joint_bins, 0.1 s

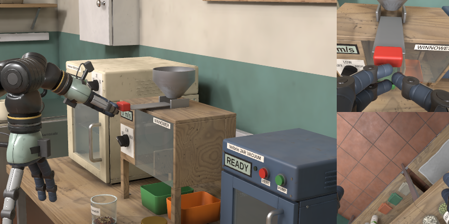R joints 0 102 227 0 -102 -90, 682 -170 1082, 0 0 -100, 0 100 0, 126, tips 0 -75 146, 12 74 147, -12 74 147. L joints 1 103 53 -43 -60 141, 661 325 1167, 61 60 -51, 70 -71 0, 0, tips 0 7 143, 12 -8 145, -12 -8 145. Torso joints 679. Camera 1187 -1049 1465, -26 95 -20, 96 26 0

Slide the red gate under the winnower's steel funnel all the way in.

128 128 128 128 128 128 255 128 128 128 128 128 128 128 128 128 129 128 130 129 129 127 17 128 128 128 128 128 128 128 128 128 128
